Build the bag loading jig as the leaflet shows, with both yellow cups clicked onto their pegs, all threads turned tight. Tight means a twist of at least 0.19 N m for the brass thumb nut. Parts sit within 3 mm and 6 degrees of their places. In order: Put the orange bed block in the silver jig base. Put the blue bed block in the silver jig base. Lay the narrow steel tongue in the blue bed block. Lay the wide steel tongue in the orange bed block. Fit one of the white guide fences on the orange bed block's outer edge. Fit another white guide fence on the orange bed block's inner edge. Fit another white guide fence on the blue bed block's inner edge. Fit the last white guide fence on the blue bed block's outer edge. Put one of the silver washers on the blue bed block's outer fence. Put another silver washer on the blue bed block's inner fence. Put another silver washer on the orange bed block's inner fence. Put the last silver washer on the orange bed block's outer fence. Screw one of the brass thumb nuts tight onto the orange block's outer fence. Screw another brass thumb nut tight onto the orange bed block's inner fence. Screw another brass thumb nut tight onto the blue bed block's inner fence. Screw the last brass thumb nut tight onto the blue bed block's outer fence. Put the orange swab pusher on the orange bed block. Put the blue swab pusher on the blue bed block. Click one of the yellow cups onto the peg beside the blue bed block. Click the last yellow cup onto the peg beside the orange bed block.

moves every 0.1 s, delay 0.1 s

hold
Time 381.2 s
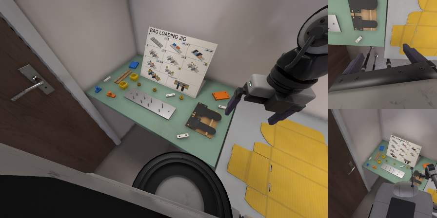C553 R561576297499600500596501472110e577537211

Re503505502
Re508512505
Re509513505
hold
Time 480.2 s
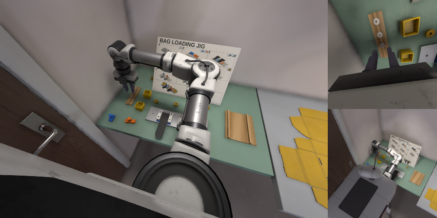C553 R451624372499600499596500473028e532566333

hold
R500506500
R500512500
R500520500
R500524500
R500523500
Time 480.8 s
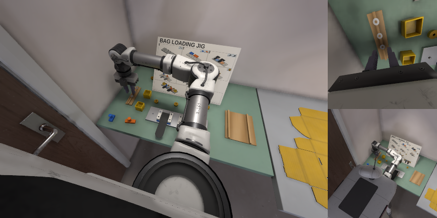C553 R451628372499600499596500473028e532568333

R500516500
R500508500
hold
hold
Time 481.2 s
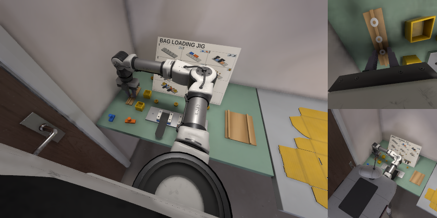C553 R451635372499600498596500473028e532571333

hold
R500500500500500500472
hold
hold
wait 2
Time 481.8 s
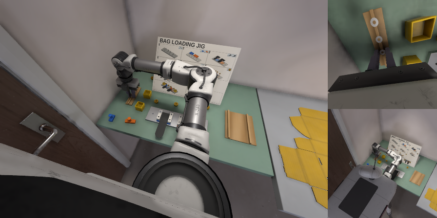C553 R451635372499600499596500473016e532571333

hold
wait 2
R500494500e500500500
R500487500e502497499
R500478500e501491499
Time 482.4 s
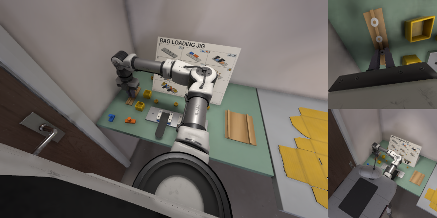C553 R451634372499600499596500473015e532571333

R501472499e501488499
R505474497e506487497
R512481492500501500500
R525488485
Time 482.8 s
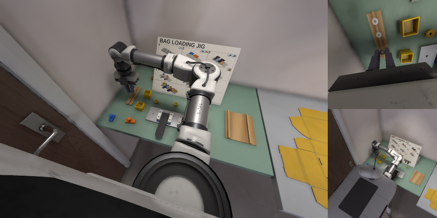C553 R452624371499600499596500473015e533567333

R536492477
R544497472
R547499469
R549501468499501500500
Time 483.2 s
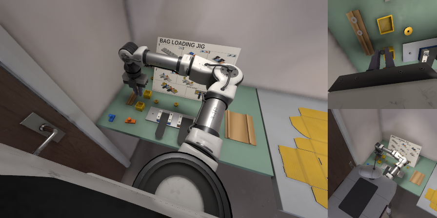C553 R467621362499600499596501472015e547565326

R550501468
R550501468
R549500468
R549501468500501499500
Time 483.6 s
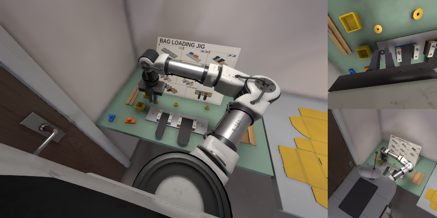C553 R487621349498600499596501472015e567565312

R547502469
R540503474e530507456
R531504480
R519506488
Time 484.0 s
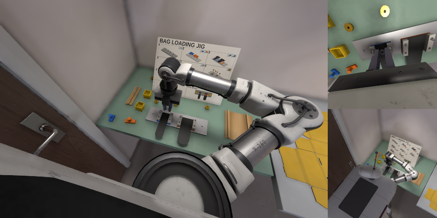C553 R504622337499600500596501471015e581567293

R509506494
R502504499
R500502500
hold
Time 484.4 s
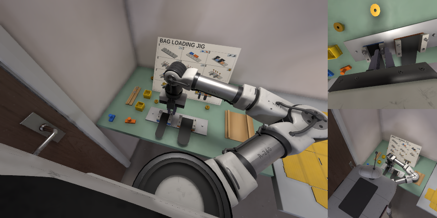C553 R508624335499600499596501471015e585568287

R500501500
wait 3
R500503500
R500506500
R500507500
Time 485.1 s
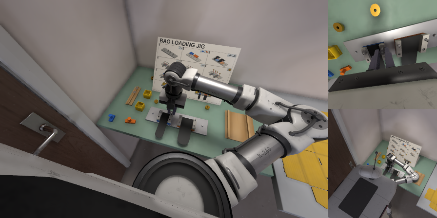C553 R508625335499600499596501471015e585569287

R500506500
R500504500
R500503501
hold
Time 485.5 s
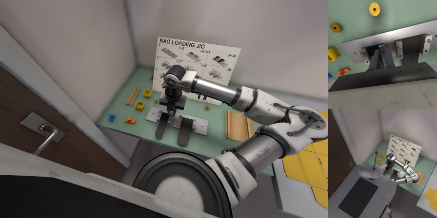C553 R508627335499600499596501471015e585570287

R500501500
hold
hold
R500503500
R500505500
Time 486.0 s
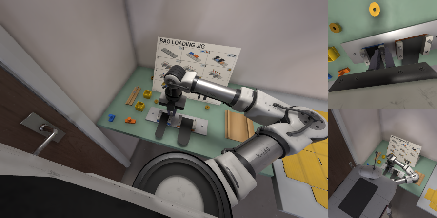C553 R508628335499600499596501471015e585570287

hold
hold
R499502500499500500513
hold
hold
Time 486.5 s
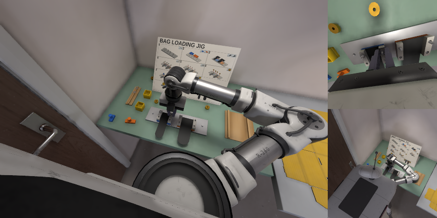C553 R508629335499600499596501471015e585570287

R500502500
hold
hold
hold
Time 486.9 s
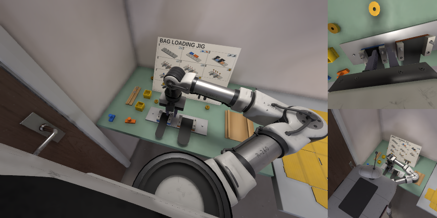C553 R508629335499600498596500471028e585571287

hold
R500494500
R499488500
R495485504
R489487509
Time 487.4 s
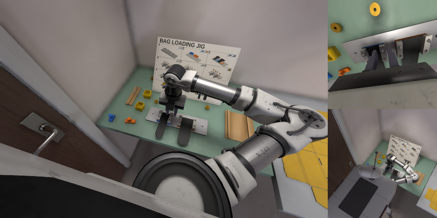C553 R508626335499600498596500471028e584569287

R478490519
R467494528
R458497535
R454499538
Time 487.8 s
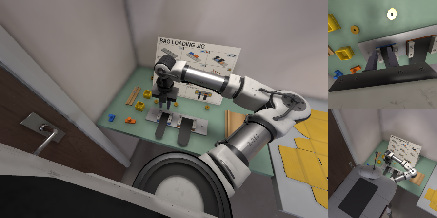C553 R498622344499600498596500471028e578567298

R453499539501499501500
R453499539
R453500539
R453500539500499500500
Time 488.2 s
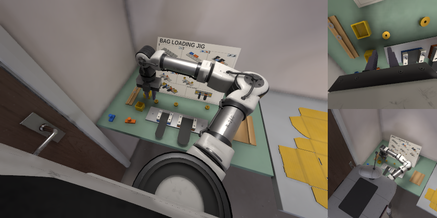C553 R479622359499600498596501471028e561565316

R454500539
R455500537
R462501532
R470503526
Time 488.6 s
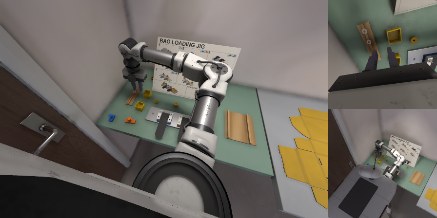C553 R460622375499600498596500472028e541565329

R482504517
R491505508
R498504503
hold
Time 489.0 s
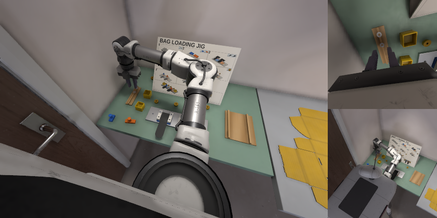C553 R453624381499600498596500472028e530566334

hold
R500500500
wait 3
R500506500
R500512500500499500500
R500520500e500514501
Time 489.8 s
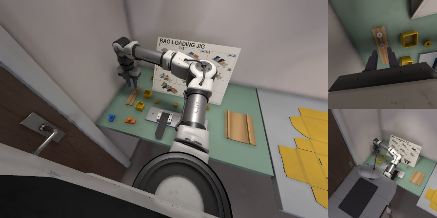C553 R453624381499600498596500472028e530567334

R500524500
R500523500
R500516500
R499508500
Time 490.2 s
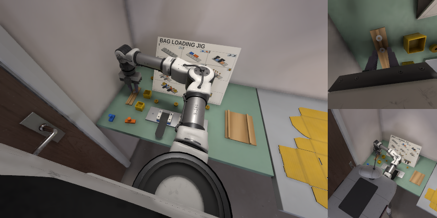C553 R453633381499600498596500473028e530572334

hold
R500500500
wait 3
R500500500500500500472
hold
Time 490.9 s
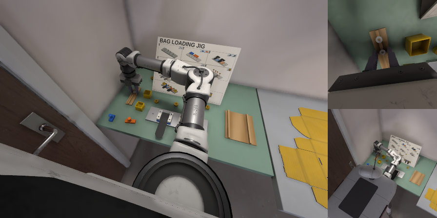C553 R453635381499600498596500473028e530573334

hold
hold
hold
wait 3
R500494500
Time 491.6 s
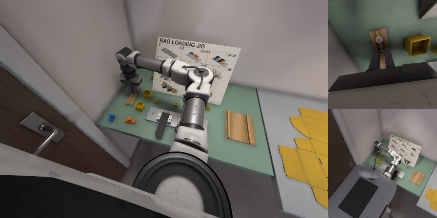C553 R453635381499600498596500473015e530573334

R500487500
R500477500
R501472499
R506474496
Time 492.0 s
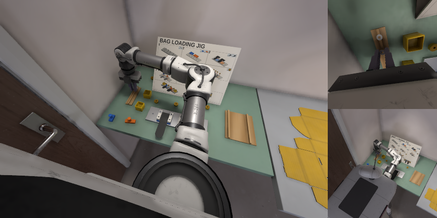C553 R453629381499600499596501473015e530571334

R512481491
R524489482
R536494474500501500500
R544497468
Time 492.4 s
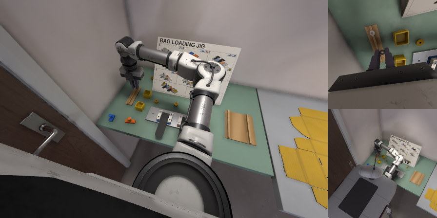C553 R458622377499600499596501473015e536566331

R547499466
R548501465
R549501464
R549501464
